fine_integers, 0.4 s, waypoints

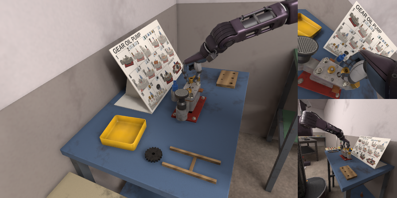R 464 -359 130, 3 1 -100, 98 -17 3, 14, tips 12 25 104, 20 51 105, 5 54 105, -8 36 47, -18 35 43. Base. Camera 281 299 518, 41 -71 -57, -89 -44 -10
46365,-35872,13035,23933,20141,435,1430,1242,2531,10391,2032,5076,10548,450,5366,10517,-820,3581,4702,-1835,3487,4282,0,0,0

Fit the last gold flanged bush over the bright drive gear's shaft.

46355,-35828,12055,23931,20138,427,62,1384,3663,10070,1907,4542,10388,456,4806,10316,-829,3549,4718,-1777,3399,4282,-5,-11,-1
